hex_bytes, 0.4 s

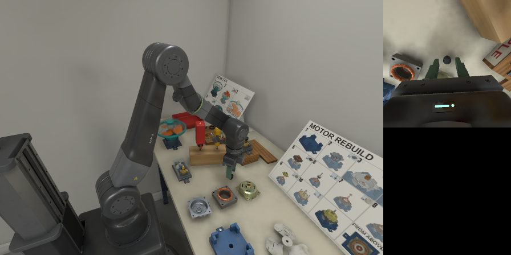R 162 610 606, 0 100 0, 53 0 85, 40. Base. Camera 649, -1 52 85, 100 2 0

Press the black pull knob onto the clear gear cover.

7EB7F08CC800800800A22800800800
